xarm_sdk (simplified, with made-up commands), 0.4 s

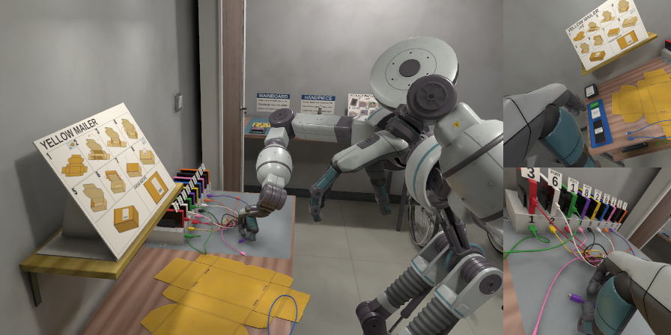R 609 -233 14, 10 5 -99, 40 -92 -1, 6, tips 24 39 134, 27 77 135, 8 54 93. L 459 450 478, 0 0 -100, -100 0 0, 119, tips 21 14 152, 30 -130 154, 6 -130 154. Base. Camera 730 1137 825, -9 -93 -35, -100 9 2
right.set_servo_cartesian([609.5, -232.8, 14.3, -179.7, -6.3, 23.3])
right.set_gripper_position(46)
right.move_thumb(24.5, 39.1, 133.5)
right.move_index(26.6, 77.4, 135.4)
right.move_middle(8.4, 54.5, 93.0)
left.set_servo_cartesian([458.5, 449.6, 478.4, 180.0, 0.1, -89.7])
left.set_gripper_position(850)
left.move_thumb(21.4, 13.5, 151.9)
left.move_index(29.9, -129.6, 153.6)
left.move_middle(5.8, -130.1, 154.5)
base.move(0.0, 0.0, 0.0)

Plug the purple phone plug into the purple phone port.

right.set_servo_cartesian([612.3, -230.0, -1.0, -179.6, -6.3, 21.9])
right.move_thumb(24.4, 39.2, 133.5)
right.move_index(26.2, 77.7, 136.1)
right.move_middle(8.4, 54.7, 93.4)
left.set_servo_cartesian([457.9, 449.0, 478.9, 180.0, 0.1, -89.7])
